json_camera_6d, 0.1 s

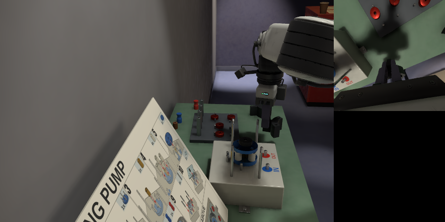R 281 31 939, 5 91 40, 42 -39 82, 11. Base. Camera 1348, -5 -91 -40
{"arm": {"position": [0.281, 0.031, 0.939], "rotation": [-0.905, -0.130, 0.405, 0.422, -0.387, 0.820], "gripper": 0.011}, "base": [0.000, 0.000, 0.000]}

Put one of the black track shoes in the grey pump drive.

{"arm": {"position": [0.264, -0.005, 0.910], "rotation": [-0.856, -0.170, 0.487, 0.514, -0.371, 0.774], "gripper": 0.000}, "base": [0.000, 0.000, 0.000]}
